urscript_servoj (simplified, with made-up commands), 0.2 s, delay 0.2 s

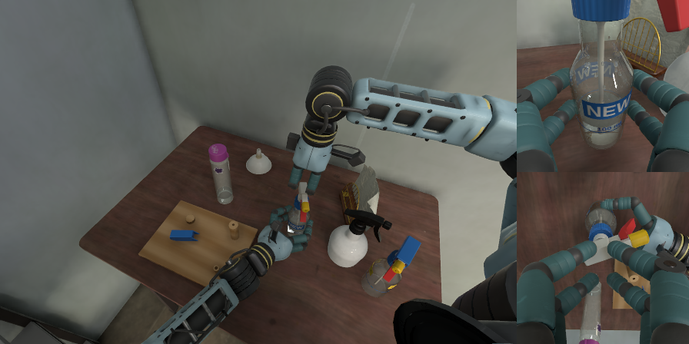R joints 87 71 -84 121 -90 91 97, 411 -264 221, 3 3 -100, -69 72 0, 9, tips 19 -13 130, 19 12 130, -19 12 130, -19 -12 130. L joints 22 -2 -70 71 -14 -2 124, 409 -265 69, 42 -89 -18, -90 -43 0, 49, tips 18 31 130, 19 -34 131, -19 -34 131, -19 31 131. Torso joints 707. Base. Head -23 47. Camera 126 -33 639, 63 -26 -73, -39 -92 0
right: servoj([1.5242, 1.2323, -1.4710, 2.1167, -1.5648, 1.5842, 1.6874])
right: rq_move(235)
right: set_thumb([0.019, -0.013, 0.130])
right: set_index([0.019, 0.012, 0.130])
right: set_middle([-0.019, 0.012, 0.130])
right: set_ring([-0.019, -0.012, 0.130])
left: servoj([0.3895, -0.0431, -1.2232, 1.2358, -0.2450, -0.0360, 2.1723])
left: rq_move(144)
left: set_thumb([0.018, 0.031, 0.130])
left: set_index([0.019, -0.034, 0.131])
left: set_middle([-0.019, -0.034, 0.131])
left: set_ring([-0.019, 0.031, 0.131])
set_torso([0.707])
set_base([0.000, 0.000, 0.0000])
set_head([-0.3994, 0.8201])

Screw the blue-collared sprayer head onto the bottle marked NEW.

right: servoj([1.4933, 1.2149, -1.4366, 2.0766, -1.5330, 1.6103, 0.6646])
right: rq_move(220)
right: set_thumb([0.019, -0.016, 0.131])
right: set_index([0.019, 0.016, 0.131])
right: set_middle([-0.019, 0.015, 0.131])
right: set_ring([-0.019, -0.016, 0.131])
left: servoj([0.3851, -0.0469, -1.2171, 1.2281, -0.2492, -0.0254, 2.1689])
left: rq_move(177)
left: set_thumb([0.018, -0.003, 0.116])
left: set_index([0.019, 0.018, 0.104])
left: set_middle([-0.019, 0.018, 0.104])
left: set_ring([-0.019, -0.019, 0.104])
set_base([0.000, 0.000, -0.0001])
